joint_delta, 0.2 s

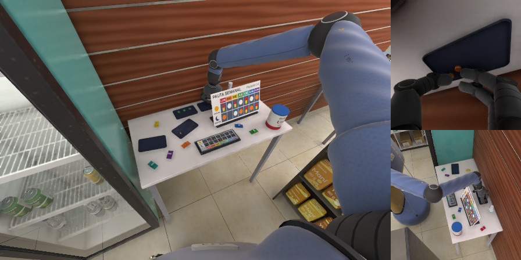R joints 99 34 -122 83 -56 -10 67, 976 -318 15, 36 -12 -93, 32 95 0, 13, tips 0 -18 158, 15 17 160, -15 17 160. Torso joints 644. Base. Camera 135 -23 685, 66 -14 -74, -21 -98 0

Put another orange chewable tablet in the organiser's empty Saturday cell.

R503499502498493510497499t500499500i500501500m500500500 B500500500
